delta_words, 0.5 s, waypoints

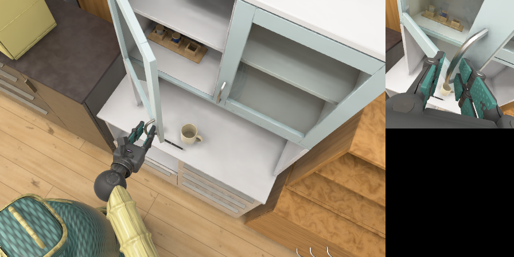R -106 955 369, 33 41 85, 93 -1 -36, 28. Camera 1490, 5 93 37, 100 -5 0

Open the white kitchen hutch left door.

R left 4 up 10 near 32 tipaway 0
